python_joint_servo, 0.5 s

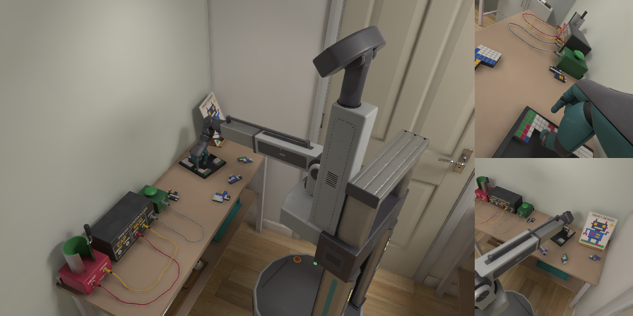R joints -2 82 196 38 -86 -93, 693 134 63, -5 1 -100, -2 100 1, 16, tips 15 23 122, 15 72 123, 6 35 85, -8 31 78, -18 32 70. Torso joints 703. Base. Camera -411 1045 1227, 53 -58 -62, -73 -68 1
arm.servo_j([-0.029, 1.435, 0.196, 0.662, -1.496, -1.623])
arm.gripper.move(0.016)
arm.move_thumb(0.015, 0.023, 0.122)
arm.move_index(0.015, 0.072, 0.123)
arm.move_middle(0.006, 0.035, 0.085)
arm.move_ring(-0.008, 0.031, 0.078)
arm.move_little(-0.018, 0.032, 0.070)
torso.move(0.703)
base.move(0.000, 0.000, 0.000)

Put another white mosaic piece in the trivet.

arm.servo_j([-0.059, 1.421, 0.151, 0.658, -1.524, -1.701])
arm.gripper.move(0.040)
arm.move_thumb(0.015, 0.005, 0.122)
arm.move_index(0.015, 0.090, 0.122)
arm.move_middle(0.006, 0.036, 0.087)
arm.move_ring(-0.008, 0.031, 0.077)
arm.move_little(-0.018, 0.033, 0.070)
